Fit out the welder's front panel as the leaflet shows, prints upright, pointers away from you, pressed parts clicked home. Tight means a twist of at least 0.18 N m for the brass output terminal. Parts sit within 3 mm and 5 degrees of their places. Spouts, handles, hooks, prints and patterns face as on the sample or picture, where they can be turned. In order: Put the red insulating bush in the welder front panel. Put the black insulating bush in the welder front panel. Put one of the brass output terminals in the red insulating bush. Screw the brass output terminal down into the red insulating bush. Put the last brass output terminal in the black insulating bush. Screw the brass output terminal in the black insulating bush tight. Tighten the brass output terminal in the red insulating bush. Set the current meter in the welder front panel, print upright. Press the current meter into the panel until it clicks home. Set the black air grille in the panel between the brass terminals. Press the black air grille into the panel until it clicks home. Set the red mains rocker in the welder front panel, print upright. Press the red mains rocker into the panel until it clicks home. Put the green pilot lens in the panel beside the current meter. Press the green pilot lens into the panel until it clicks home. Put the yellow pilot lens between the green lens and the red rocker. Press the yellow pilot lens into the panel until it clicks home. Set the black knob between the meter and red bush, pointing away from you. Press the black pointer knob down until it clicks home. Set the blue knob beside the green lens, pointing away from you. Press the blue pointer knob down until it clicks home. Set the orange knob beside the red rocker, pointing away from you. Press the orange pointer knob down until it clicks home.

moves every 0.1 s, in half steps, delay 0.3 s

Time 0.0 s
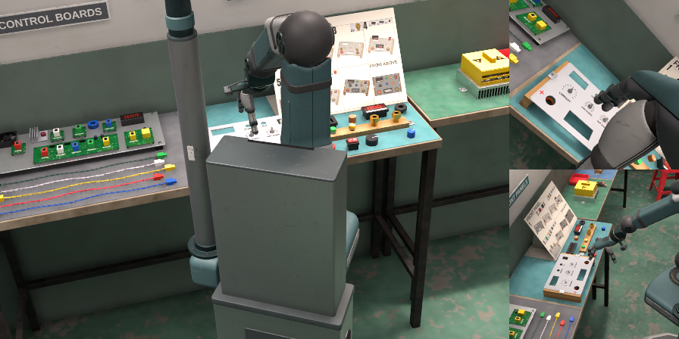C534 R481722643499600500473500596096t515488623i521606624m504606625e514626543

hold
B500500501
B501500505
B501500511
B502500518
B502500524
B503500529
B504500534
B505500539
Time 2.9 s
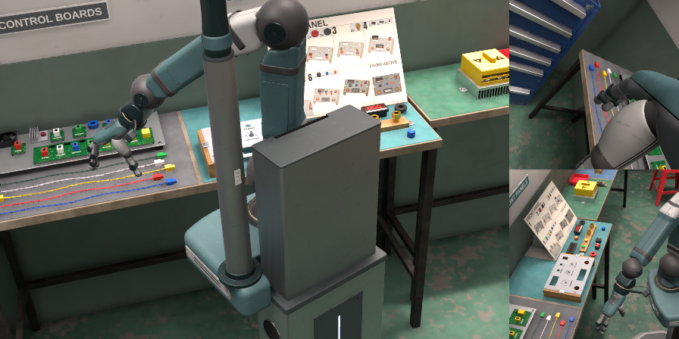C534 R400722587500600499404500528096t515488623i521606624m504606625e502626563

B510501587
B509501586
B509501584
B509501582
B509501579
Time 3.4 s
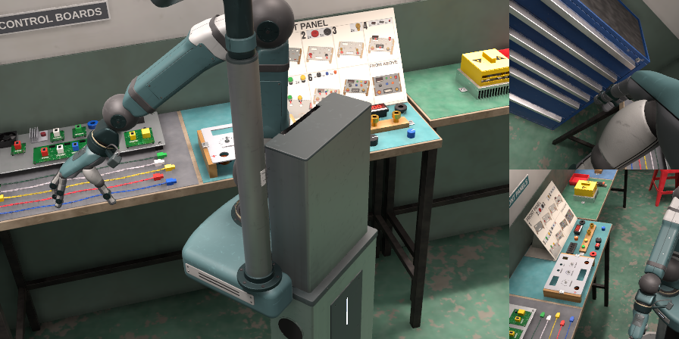C534 R391722556500600499400500497096t515488623i521606624m504606625e495626565

B509501576
B508501573
B508501570
B507501566
B507501562
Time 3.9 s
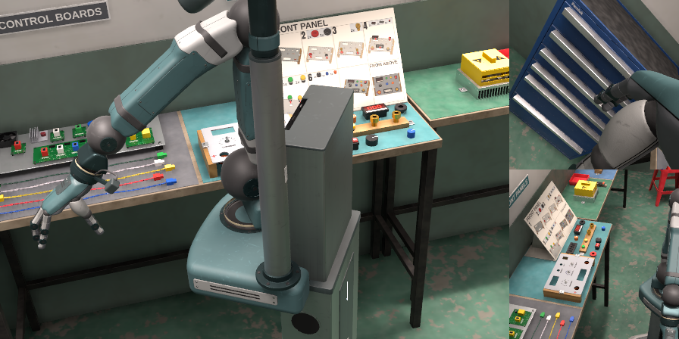C534 R391722527500600499405500468096t515488623i521606624m504606625e489626566

R500500502 B506501557
B506501553
B505501548
B505501544
B504501538
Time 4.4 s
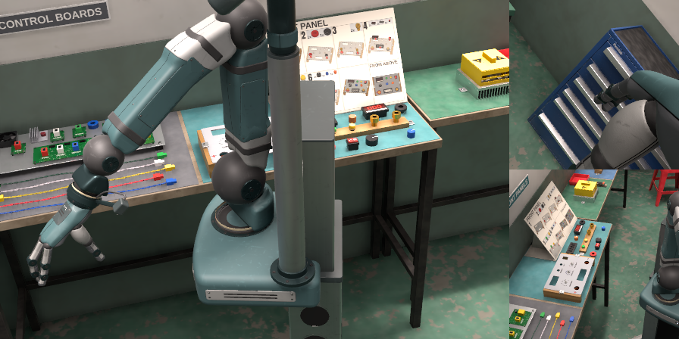C534 R397722505500600499415500447096t515488623i521606624m504606625e484626565

B504501533
B503501527
B502501522
B501501517
R500500502 B501501511
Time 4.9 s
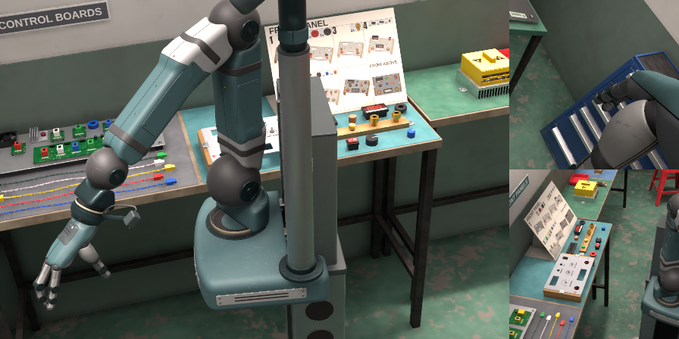C534 R404722492500600499424500436096t515488623i521606624m504606625e481626564

B500501506
B497501502
B490501502
R502498500 B481501503
B471500507
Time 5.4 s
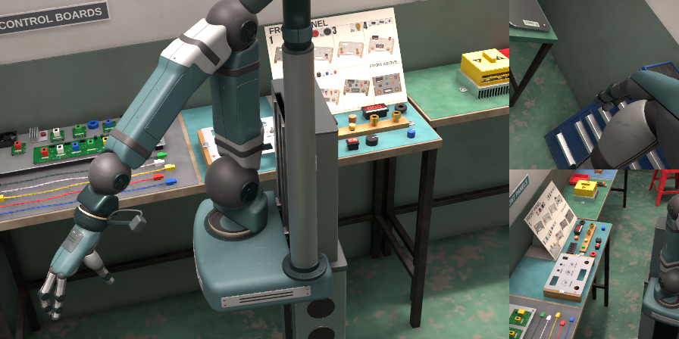C534 R406723488500600499426500432096t515488623i521606624m504606625e481626563

B463500512
B455500514
B449499514
B443499515
B437499514
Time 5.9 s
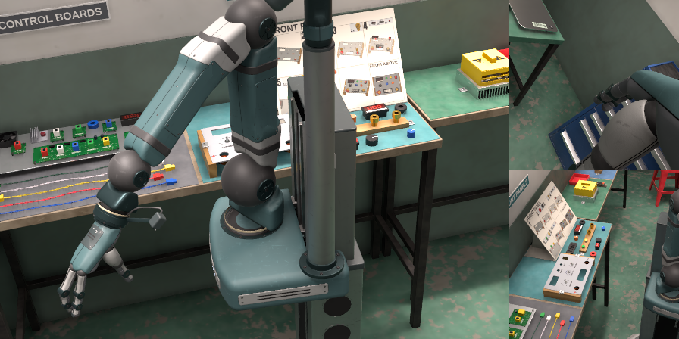C534 R419722490500600499426500432096t515488623i521606624m504606625e497626565

B433498514
B430498515
B428498513
B426498511
B427498511
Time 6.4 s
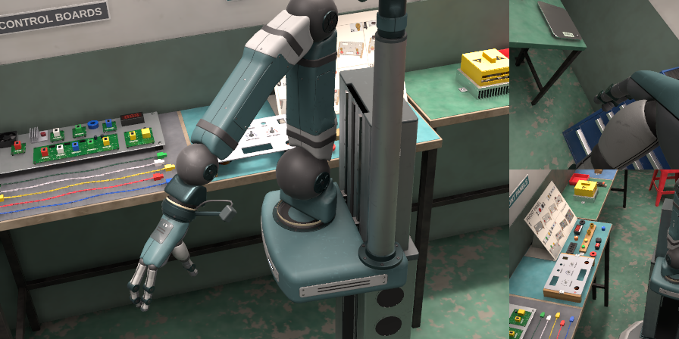C534 R458722492500600499429500429096t515488623i521606624m504606625e529626570

B428498509
B430498508
B434498508
B439498506
B445499505
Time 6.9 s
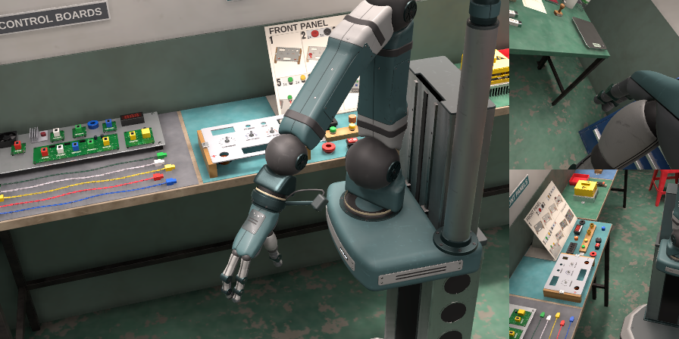C534 R494722496500600499432500427096t515488623i521606624m504606625e566626577

B451499503
B458499503
B466499503
B474499502
B483499501
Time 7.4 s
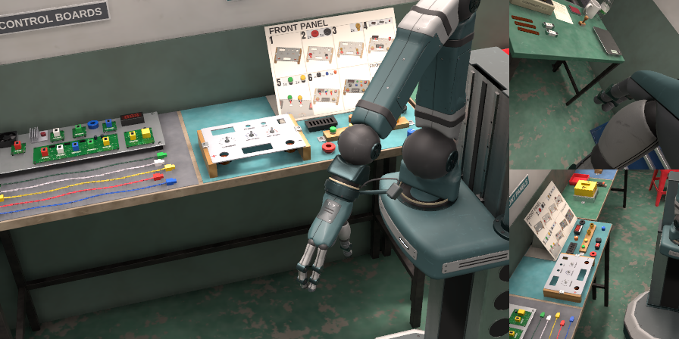C534 R527722501500600499434500425096t515488623i521606624m504606625e593626584

B492499500
hold
hold
hold
hold
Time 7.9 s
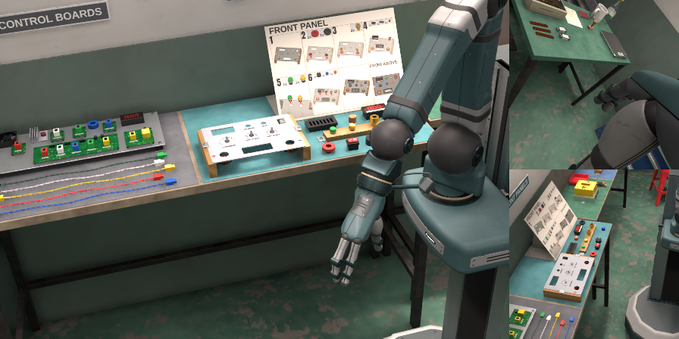C534 R535722503500600499434500425096t515488623i521606624m504606625e601626586

hold
hold
R487500508500504500500t500503501i500497501m500496500 B500500500
R469502517500510500500t500512501i500488501m500488500
R449502526500516500500m500488500
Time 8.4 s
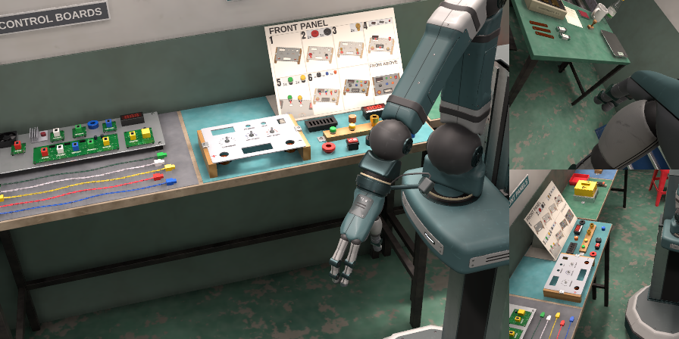C534 R535722503500600499434500425096t515488623i521606624m504606625e601626585

R437502536500520500500t500512500i500489500m500488500
R430504545500522500500t500511500i500489500m500488500
R426504553500524500500t500512500i500488500m500488500
R425506559500524500500t500502500i500495500m500493500
R427504563500524502500t501514499i500494499m500497499
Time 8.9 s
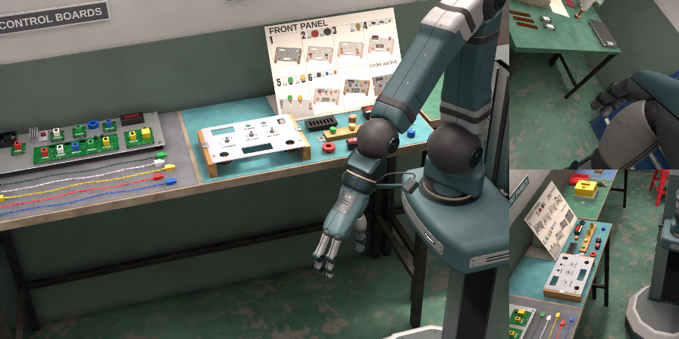C534 R524723508501600499426500433074t515502624i521591626m504591625e599626582

R428506567502524502500t500503500i500496500m500496500
R431506572502524500500t500504500i500497500
R435506574500526500500t500512498i500490499m500494499
R436506579500526502500t502529493i499480496m500490498
R440506583502524502500t500497500i500502500m500501500
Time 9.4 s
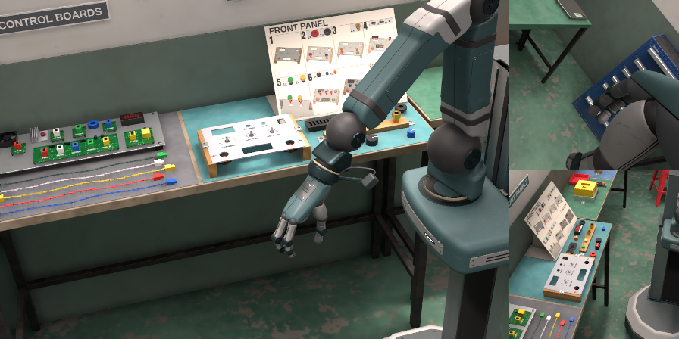C534 R504724525501600499412500453050t515515624i521579625m504580625e594625578

R443508588502524500500
R449508591502524500500
R452508593500526500500
R456508596500526500500
R459510599502524500500
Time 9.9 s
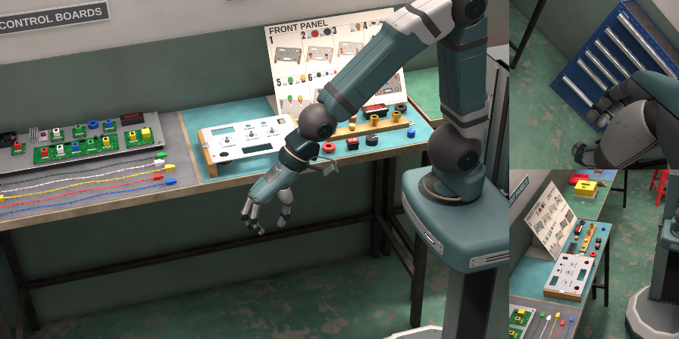C534 R491726542500600499404500472044t516518624i521577625m504578625e587626576

R465508602502524502500
R469508604502524502500
R474508607502524500500
R478510608502524500500
R482510609500526500500
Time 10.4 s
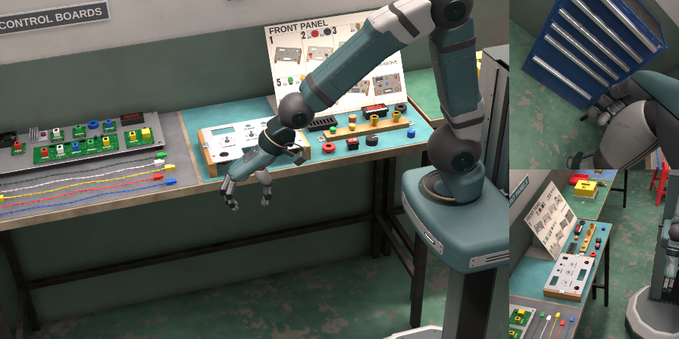C534 R479728568500600499400500496049t515515624i521579625m504579625e581627578

R488512611500526500500
R494512612502524500500
R500512613502524500500
R505510614502524500500
R509512615502524500500
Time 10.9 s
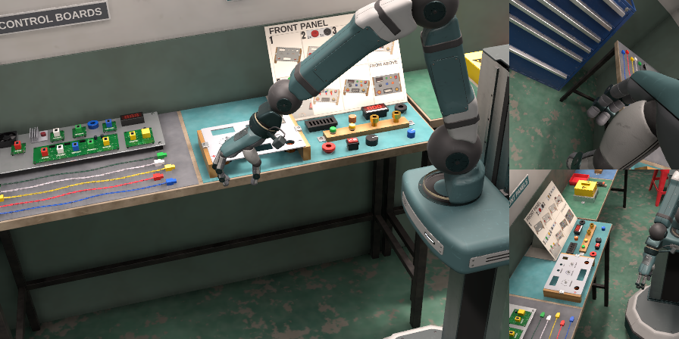C534 R475731592500600499401500516049t515515624i521579625m504579625e575628582

R515512616502526500500
R522512615500526500500
R526512614502524500500
R532514615502524500500
R538514614500524500500
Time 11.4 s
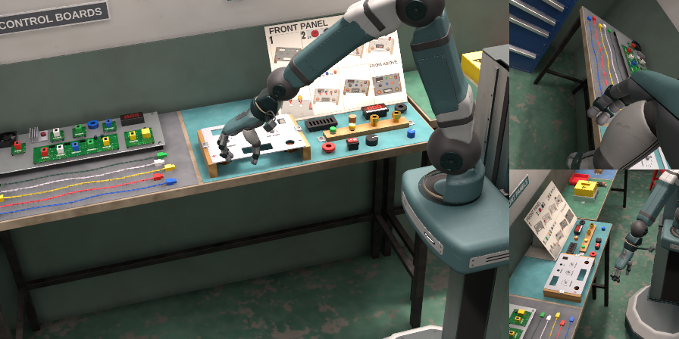C534 R477734620500600499407500537049t515515624i521579625m504579625e571629588

R542514612500526500500
R549514609502524500500
R555514608502524500500
R559514607502524500500
R564514604500524500500
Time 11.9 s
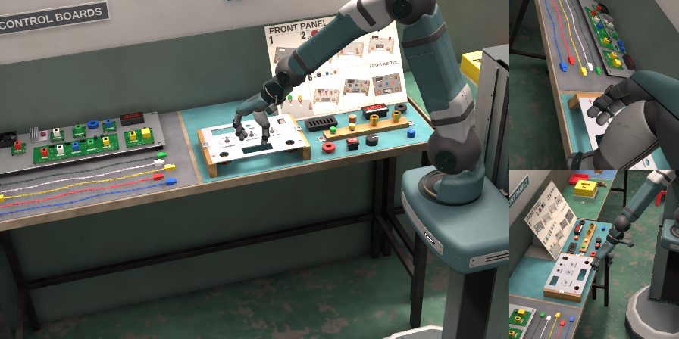C534 R485738648500600499418500557049t515515624i521579625m504579625e569632597

R567516598500524498500
R566514590500522500500
R559512571502518500500
R546508550502512500500
R526504529
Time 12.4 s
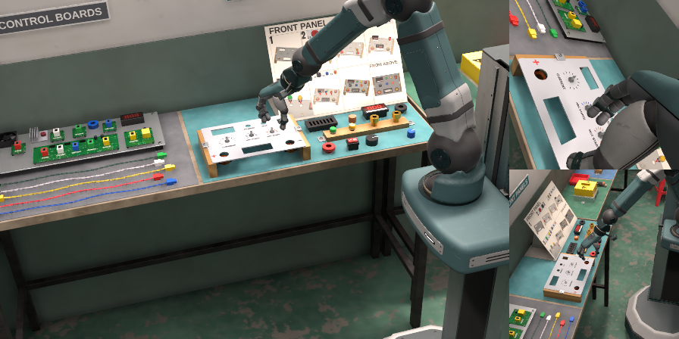C534 R499741674500600499432500573049t515515624i521579625m504579625e569634606

R510502512500502500500
hold
hold
hold
hold
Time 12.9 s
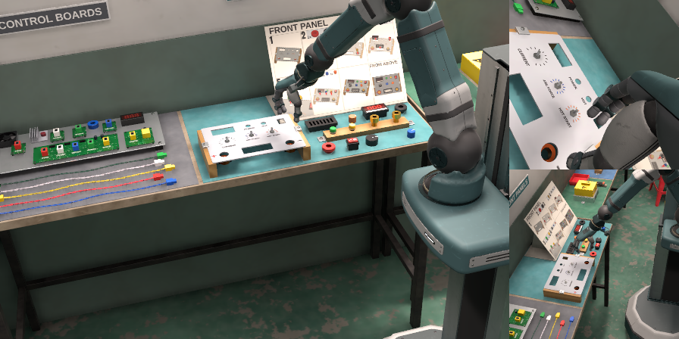C534 R507743683500600500438500578049t515515624i521579625m504579625e570635609

R514506502500502500500
R530516501500506500500
R552526503500508500500
R566534503500512500500
R581542503500514500500
R586546504500516500500
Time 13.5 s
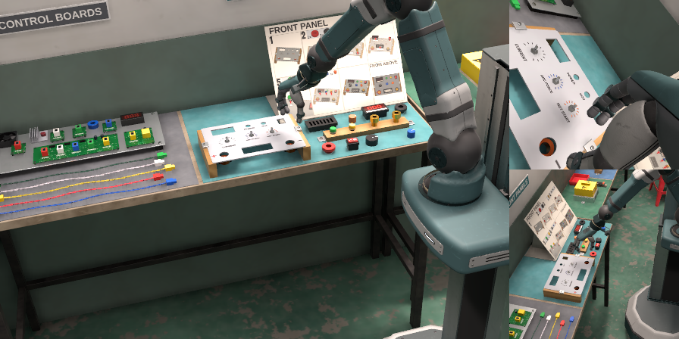C534 R511745683500600500440500580049t515515624i521579625m504579625e572635609

R583542503500516500500
R572536504500514500500
R556528503500510498500
R540520505500508498500
R522510502
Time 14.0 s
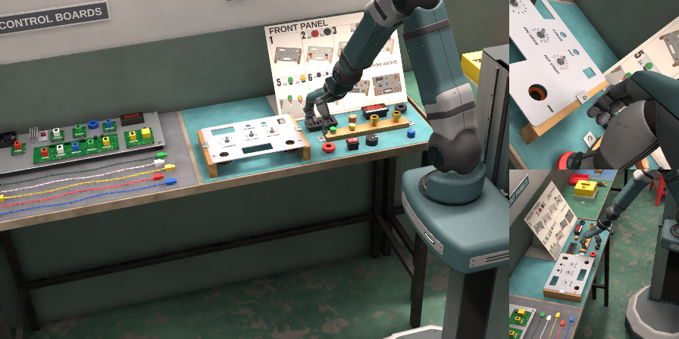C534 R531756684499600500451499587049t515514624i521579625m504579625e576635612

hold
hold
hold
R493518503500498500500
R485536504
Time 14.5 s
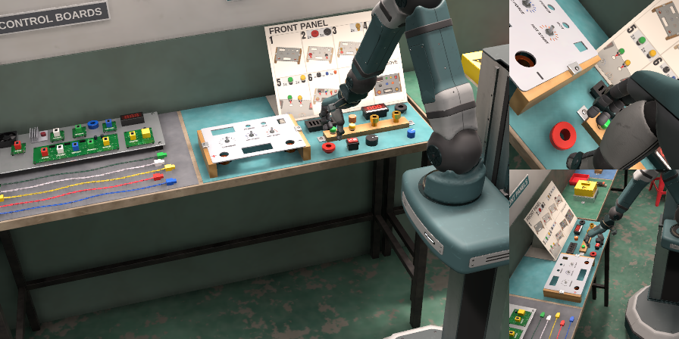C534 R538759684500600500455500589049t515514624i521579625m504579625e577635614

R481548503500498500500
R484550501500498500500
R490542500500498500500
R496530499
R500516500
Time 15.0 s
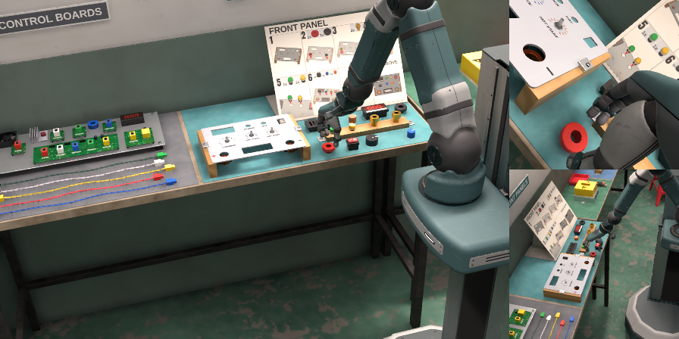C534 R535768685500600500454500589049t515514624i521579625m504579625e573640621

hold
hold
Rt500506500i500495500m500496500
hold
Rt500506500i500495500m500496500
Rt500504500i500495500m500496500
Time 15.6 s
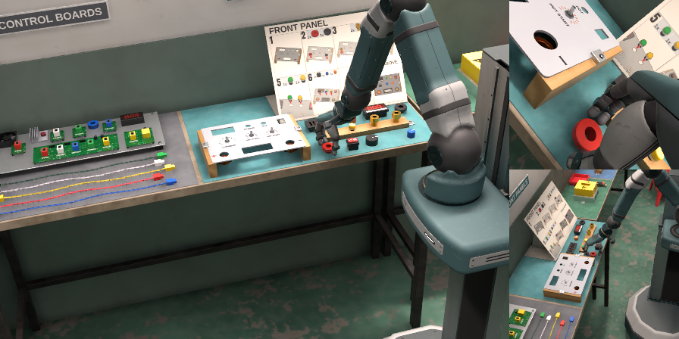C534 R534772685500600500453500588049t515515624i521579625m504579625e571642624

Rt500503500i500496500m500496500
Rt500503500i500496500m500496500
Rt500499500i500501500m500496500
Ri500501500m500496500
Rt500503500i500498500m500501500
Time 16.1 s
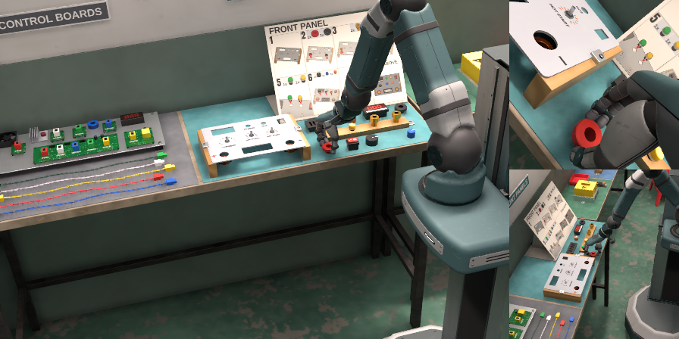C534 R534772685500600500453500588035t515522624i521571625m504572625e571642624

Rt500510498i500494499m500500499
hold
Rt500506499i500496499
Rt500506499i500494499m500497500
Rt501508499i500493499m500496500
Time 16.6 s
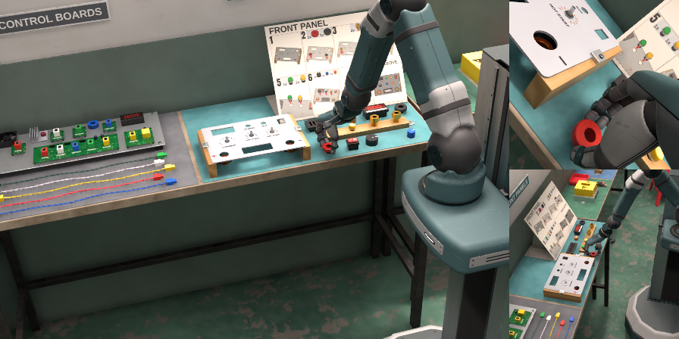C534 R534772685500600500453500588033t515523624i521570625m504572625e571642624

Rt501509498
R500496500t501511498i499493498m500496499
R498482500m500496499
R494462499500498500500i499492498
R477442494500494500500t501512498
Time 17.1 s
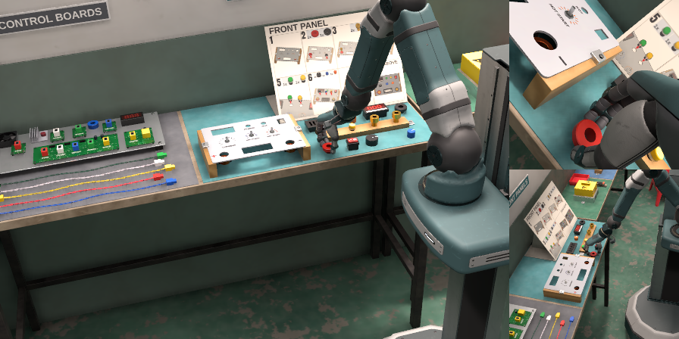C534 R534772685500600500453500588032t515523624i521569625m504571625e571642623

R455430491500490500500
R428440484500484500500m500496499
R404460478500480500500
R390478476500478500500t501513497
R387488475500478500500t501514497i500491498m501495498
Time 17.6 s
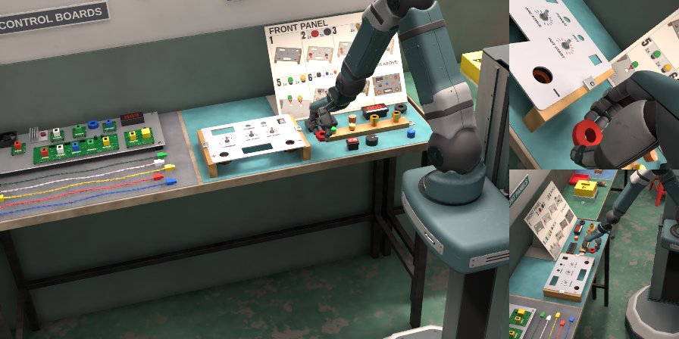C534 R526758683500600500447500585032t515523624i521569625m504571625e573636614

R385492473500478500500
R385494473500478500500
R383494473500480502500
R385494473500482502500
R385494473500482502500
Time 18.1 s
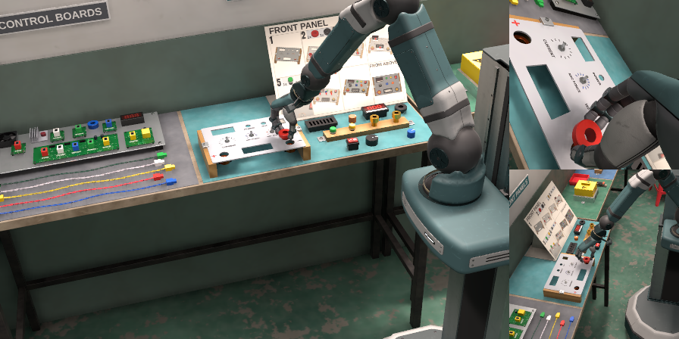C534 R494754676501600500430500571031t515523624i521569625m504570625e562640613

R387496473500482500500
R395504475500484500500
R409512477500488502500
R440522484500492502500
R469526491
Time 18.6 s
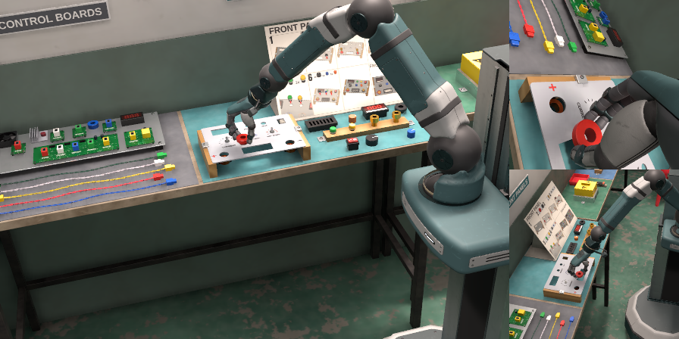C534 R466754670501600500420501560031t515523624i521569625m505570625e549648613

R488518496
hold
R500502498
hold
hold
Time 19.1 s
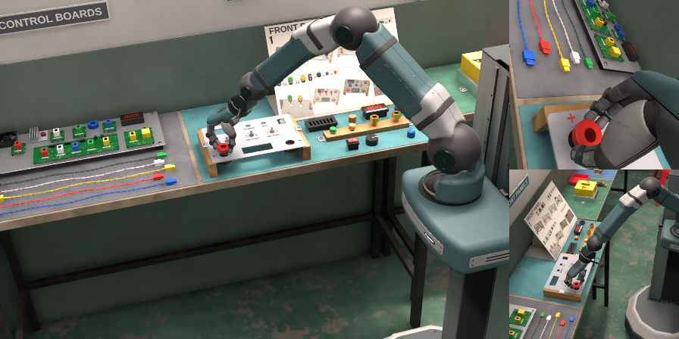C534 R460758668500600500418500558031t515523624i521569625m505570625e543653614

R500502500
R498504500500502502500
R498504500t502515497m500495499
R500504500
R500506500
R500506500
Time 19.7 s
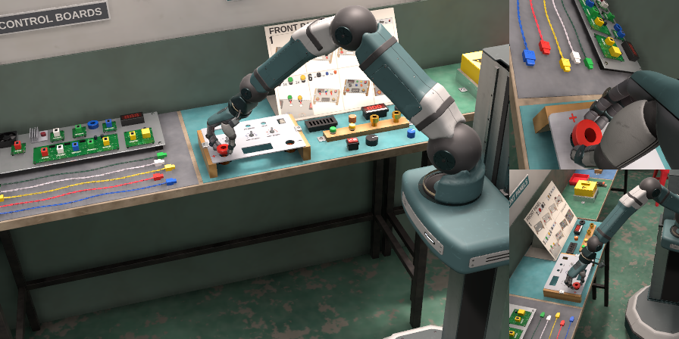C534 R460759668499600499419500558031t515523624i521569625m504570625e543653614

R500506500
R500506500
R500506500
R500504500
hold
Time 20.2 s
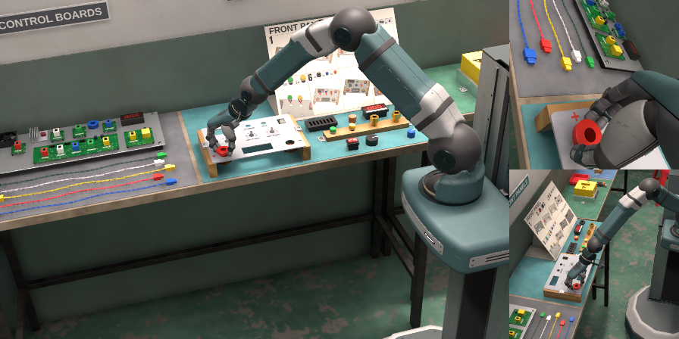C534 R460761668499600499419500558031t516524624i521569625m504570625e543654615

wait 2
Rt500507498i500495499m500497499
Rt500499500i500499500m500499500
Rt500498500i500502500m500502500
Rt500497500i500505500m500505500
Rt500492500i500510500m500510500
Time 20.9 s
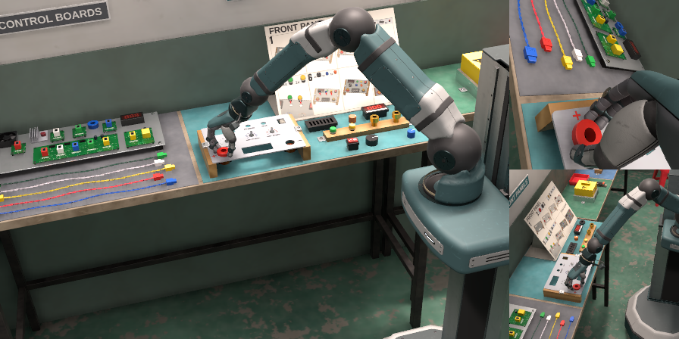C534 R460761668499600499419500558032t516523624i521569625m504570625e542654615

Rm500507500
Rt500495500i500505500
Rt499499500
hold
hold
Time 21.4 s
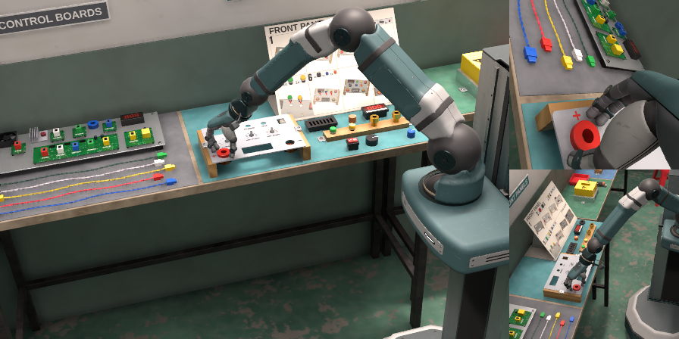C534 R460761668499600499419500558050t515514625i522579625m504579625e542654615

hold
R500482500
R506464503
R534458514500506500500
R564464529500510500500
R586480543500516500500
R597494549500518500500
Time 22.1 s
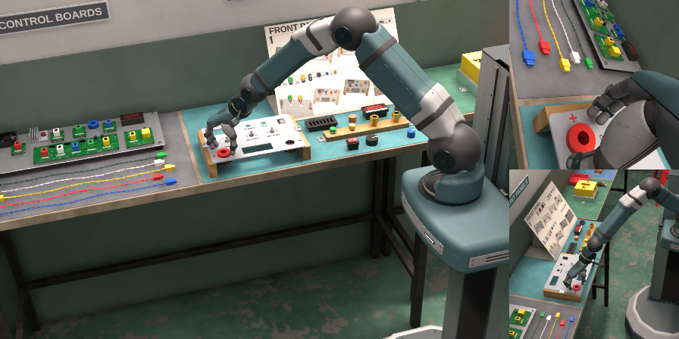C534 R461756669499600500419500559050t515514625i522580625m504579625e546651614

R603504550500520498500
R605504550500520498500
R607506550500520498500
R607504552500522498500
R607506552500522498500
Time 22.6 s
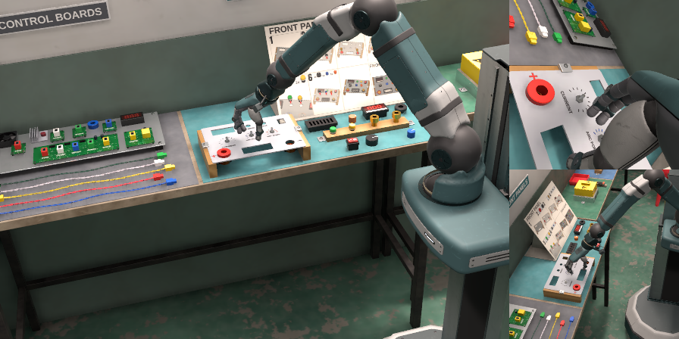C534 R487753681499600500430500572050t515514625i522580625m504579625e557644616

R605504552500522500500
R605506550500522498500
R607506550500522498500
R607506552500522498500
R605504552500522500500
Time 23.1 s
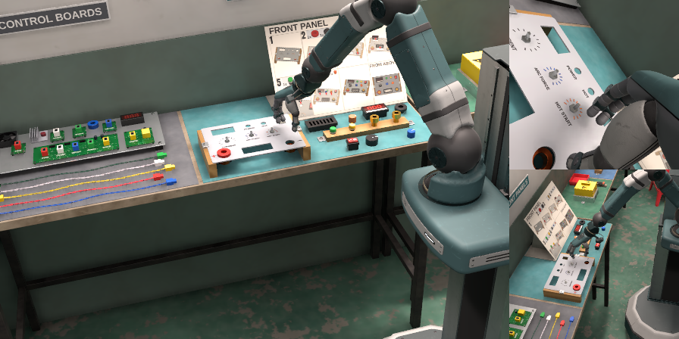C534 R511755692499600500444500583050t515514625i522580625m504579625e568641619

R607504550500524500500
R607506550500522500500
R607506550500522498500
R607506550500522498500
R607504550500522500500
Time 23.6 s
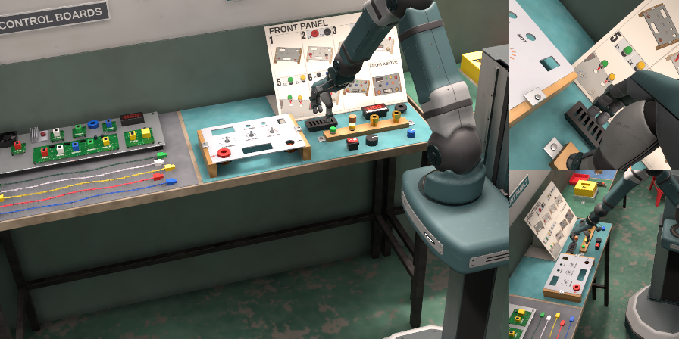C534 R537756705499600500462500593050t515514625i522580625m504579625e577641624

R607504550500522500500
R607506550500522498500
R605506550500520498500
R605506550500520500500
R605504550502520500500
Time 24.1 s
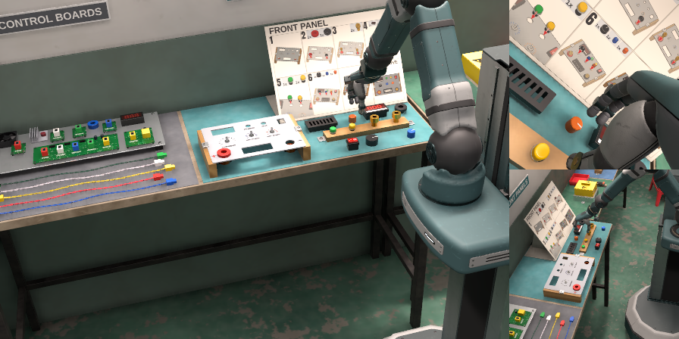C534 R564757718500600500482500598050t515514625i522580625m504579625e586643630

R600504545502518500500
R589504539500516500500
R568504529500512500500
R547502522502508498500
R525500510
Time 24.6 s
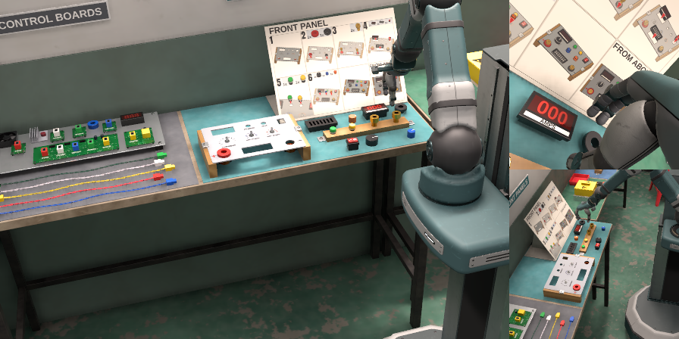C534 R589759731500600500499500600050t515514625i522580625m504579625e595648637

hold
R502500500500500500500
hold
R500504500
R493518503
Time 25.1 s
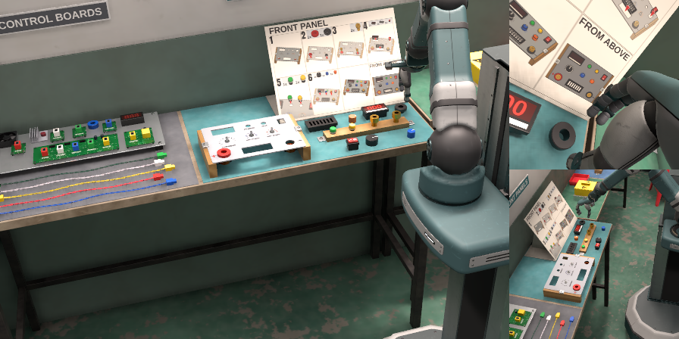C534 R597759735500600500504500600050t515514625i522580625m504579625e597650638

R487536508500498500500
R484548512500496500500
R486550510
R493540505
R498530502
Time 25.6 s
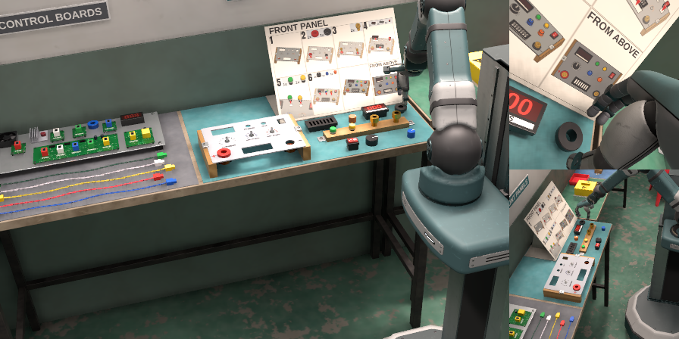C534 R595766736500600500503500600050t515514625i522580625m504579625e596654642

R500516498
hold
R500500500
Rt500506500i500495500m500495500
hold
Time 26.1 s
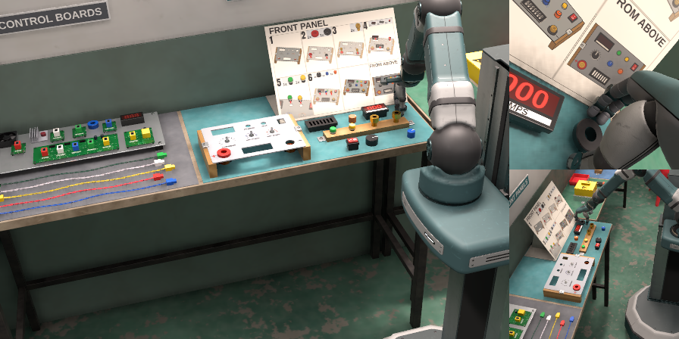C534 R594772737500600500502500600050t515514625i522580625m504579625e596658645

Ri500495500m500495500
Rt500505500i500495500m500495500
Rt500504500i500495500m500495500
Rt500504500i500495500m500495500
Rt500500499i500495500m500499500
Rt500503500i500499500m500499500
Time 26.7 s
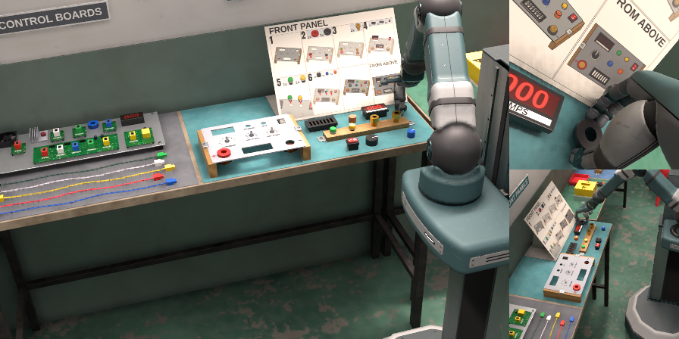C534 R594772737500600500502500600036t515521625i522572625m504572625e596658645

Rt501509498i499497499m500498499
Rt501515497i499494498m500496498
Rt501516496i499491497m500495498
Rm500494499
Ri500491498m500494499
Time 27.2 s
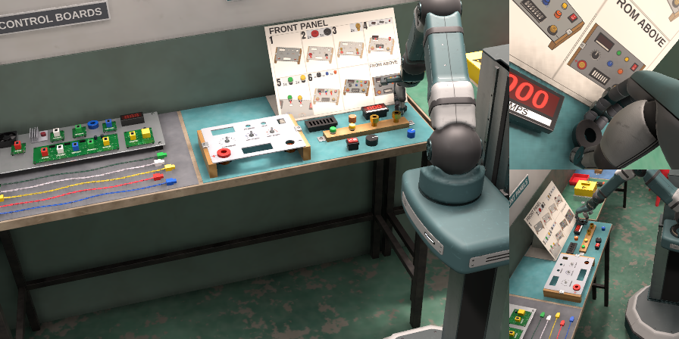C534 R594772737500600500502500600033t515523624i521570625m504571625e596658645

hold
hold
R498482498
R493462495500498500500
R472444483500494500500
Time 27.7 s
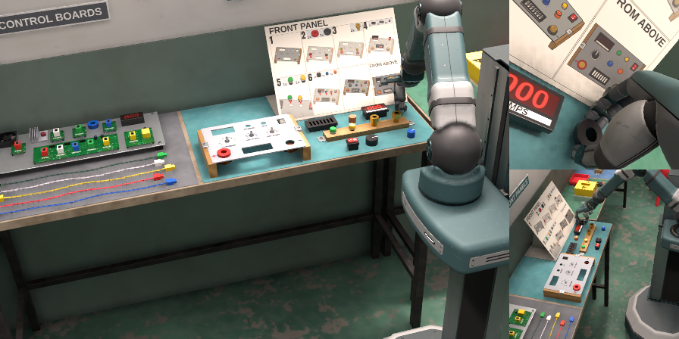C534 R594772737500600500502500600031t515524624i521570625m504571626e596658645

R449442467500490500500
R425454453500486500500
R410472443500482500500
R401484437498480500500
R399488437498480500500
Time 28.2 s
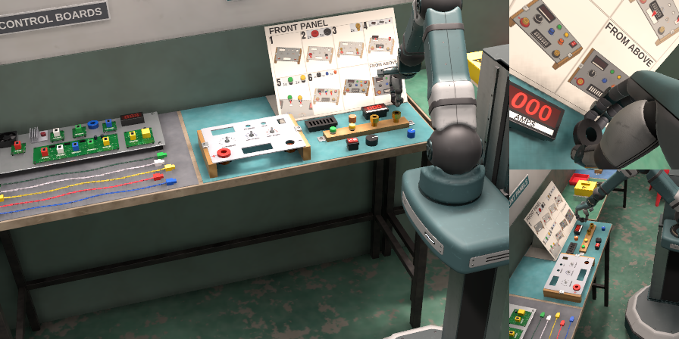C534 R587761732500600501497499600031t515524624i521570625m504571626e592649637

R399490437500480502500
R397492436500478502500
R397492436498478500500t500513497
R397492436498476500500
R397490436500476500500
